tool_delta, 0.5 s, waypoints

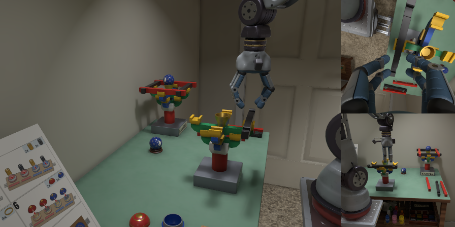R 229 230 781, 0 100 0, -100 0 9, 35, tips 18 -25 146, 18 26 146, -18 25 147, -18 -25 146. Base. Camera 1263, -1 32 95, 100 2 0

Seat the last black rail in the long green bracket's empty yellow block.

R308460534501500436499t500500500i500500500m500501500r500500500 B500500500
